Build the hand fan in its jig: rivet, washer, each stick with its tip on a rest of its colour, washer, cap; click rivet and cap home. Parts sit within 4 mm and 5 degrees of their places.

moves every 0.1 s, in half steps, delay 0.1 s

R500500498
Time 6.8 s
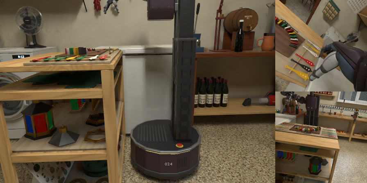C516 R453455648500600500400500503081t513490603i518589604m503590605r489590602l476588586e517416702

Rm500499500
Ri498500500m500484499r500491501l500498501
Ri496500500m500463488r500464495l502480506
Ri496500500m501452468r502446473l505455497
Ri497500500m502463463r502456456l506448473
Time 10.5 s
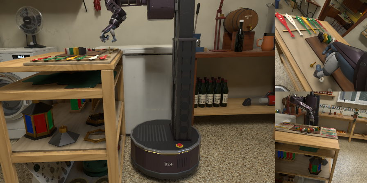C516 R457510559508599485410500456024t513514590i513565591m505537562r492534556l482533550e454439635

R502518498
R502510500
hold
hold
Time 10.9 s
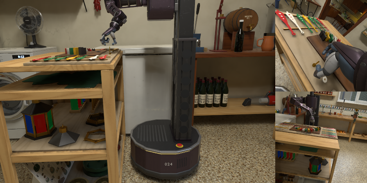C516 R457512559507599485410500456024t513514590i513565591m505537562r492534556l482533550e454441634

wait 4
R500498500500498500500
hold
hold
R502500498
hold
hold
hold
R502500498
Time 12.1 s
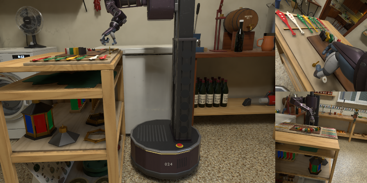C516 R457512559508599485411500455024t513514590i513565591m505537562r492534556l482533550e454441635

R504500498
hold
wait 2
R500514498t501504500i501495500e502526506
R500528500500502500500e505546512
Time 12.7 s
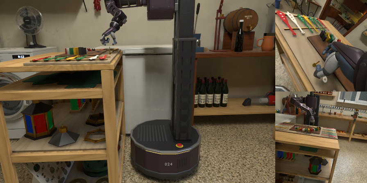C516 R457513559508599485411500455024t513514590i513564591m505537562r492534556l482533550e454442635

R500534500e506550508
R500530500t500503500i500495500e504532504
R500526500
R502518498t499498500i500496500
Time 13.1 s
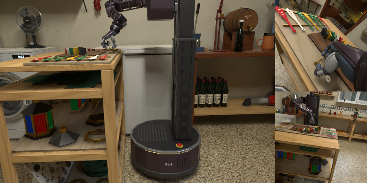C516 R457518559508598485410500456017t514518590i514558591m505537562r492534556l482533550e455449636

R502510498t500496500i501495500
Rt500496500
Ri500496500
Ri500496500
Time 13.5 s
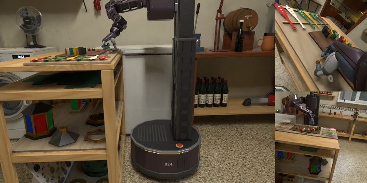C516 R457520559508598484410500456017t514515590i515553591m505537562r492534556l482533550e455450636

Ri500496500
Ri501495500
Ri501495500
Ri501495500
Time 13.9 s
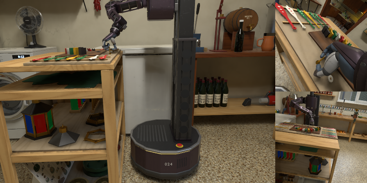C516 R457520559508598484410500456015t514515590i515548591m505537562r492534556l482533550e455450636

Ri500495500
Rt500501500i500499500
Rt500504499i500498498m500500498r500500499l500500499
Rt500505500i500498500m499500500r499500500l500500499
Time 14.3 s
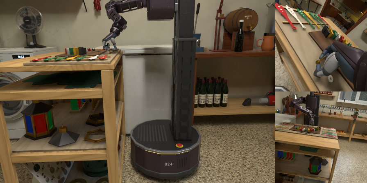C516 R457520559508598484410500456013t514515590i516544592m505537562r492534556l482533550e455450636

Rt500505500m500500501r499500500l501500500
Rt501504501m500500501r500500501l500500501
R500498500t501505500
Rt501505500
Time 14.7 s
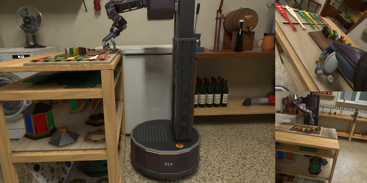C516 R457520559508598484410500456005t514522591i516542592m505536562r491534556l482533550e455450636

Rt500505500
Rt500505500
Rt500506500
R502498498t500506500
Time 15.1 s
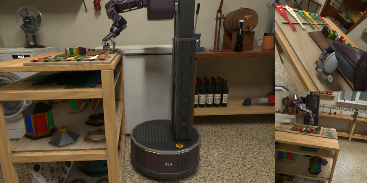C516 R457520559508598484410500456000t514527591i516542592m505536562r492534556l482533551e455450636

R502492498t500501499i500498499r500500499
R502486498t500502498i501496497m500500498r500500498l500500498
R502482500i501495497m500500497r500500497l501500498
R502480500t501503498
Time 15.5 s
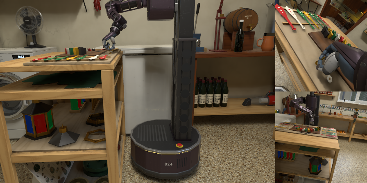C516 R457518559508598484410500456000t514529590i516542591m505536561r492534555l482533550e455449636

R502478498t501504499m500500497r500500498l501500498
R502478498t501503499i501497498r500500498l500500498
R502486498m500500498
Rr500501498l500501499
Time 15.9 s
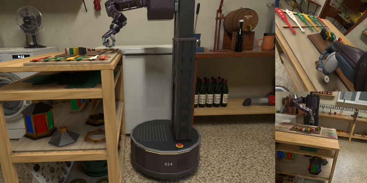C516 R457514559508598484410500456000t515529590i517542591m505537558r492534552l482533547e455446637

Rl500501499
hold
hold
R488498509500500502500
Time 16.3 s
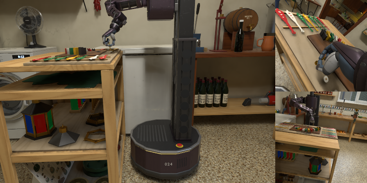C516 R457514559508598484410500456000t515529590i517542591m505537557r492534551l482534546e455446636

R471496520502500504500
R442496539503500510500e507496552
R421498555505500514500e512500563
R417502561505498514500e514496563
